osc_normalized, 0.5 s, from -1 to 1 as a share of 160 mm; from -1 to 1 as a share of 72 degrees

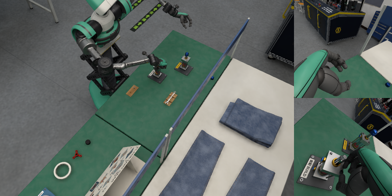R 525 44 132, -1 -1 -100, 19 98 -1, 6, tips 17 31 106, 18 62 108, 6 43 73, -10 41 63, -21 39 57. L 525 453 271, 70 -26 -67, -34 -94 1, 30, tips 15 -24 124, 24 -69 125, 6 -70 125, -10 -40 66, -21 -40 59. Base. Camera 1119 -1020 1574, -30 46 -84, 82 57 2

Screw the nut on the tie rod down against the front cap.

[0.001, 0.000, -0.030, 0.001, 0.003, 0.228, 0.86, 0.000, 0.000, 0.000, 0.000, 0.000, 0.000, 0.000, 0.001, 0.006, 0.000, 0.000, 0.009, -0.001, -0.002, 0.014, 0.000, 0.000, 0.000, 0.000, 0.000, 0.000, 0.37, 0.000, 0.000, 0.000, 0.000, 0.000, 0.000, 0.000, 0.000, 0.000, 0.000, 0.000, 0.000, 0.000, 0.000, 0.000, 0.000, 0.000, 0.000]
